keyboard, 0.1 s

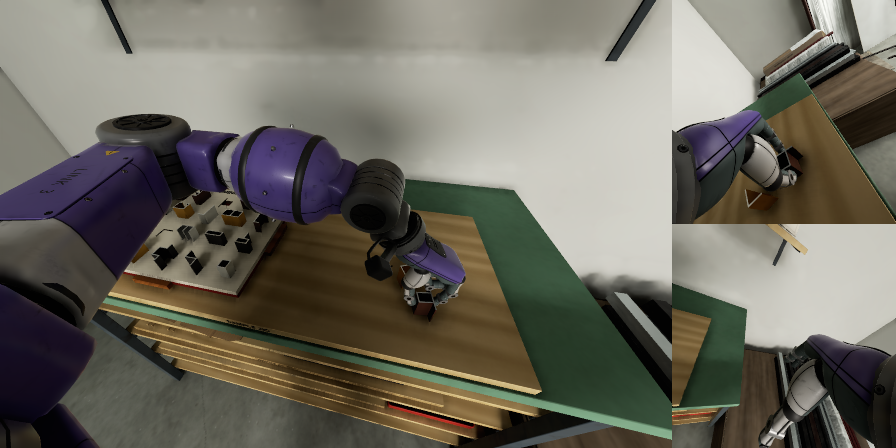R 422 30 -6, 0 100 0, 67 0 74, 96, tips 15 -12 123, 21 106 124, 4 106 125, -13 107 122. L 150 344 210, 0 100 0, -100 0 5, 12, tips 15 -28 125, 15 -67 125, 6 -44 74, -11 -41 66. Base. Head 27 40. Camera 396, 0 64 77, 100 0 0

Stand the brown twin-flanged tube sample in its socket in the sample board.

L> x12 thumb 0 -2 -2 index 0 2 -2 middle 0 0 -2 ring 1 0 -3
